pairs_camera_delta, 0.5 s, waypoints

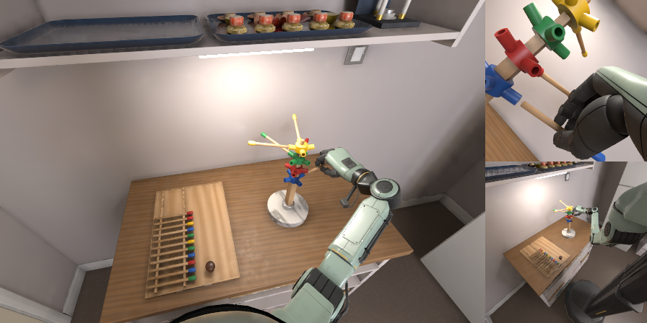R 312 16 840, -13 11 99, -42 -91 5, 5, tips 19 41 149, 30 66 150, 8 65 150, -13 52 67. Base. Head -11 43. Camera 821, 0 -73 -68

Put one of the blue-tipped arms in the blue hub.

position x=-10 y=+3 z=-1 grip=-5 thumb thumb_x=+1 thumb_y=+11 thumb_z=-3 index index_x=+0 index_y=-4 index_z=-1 middle middle_x=+0 middle_y=-6 middle_z=-2 ring ring_x=+0 ring_y=+0 ring_z=+0 | base forward=+0 left=+0 turn_left=+0.0
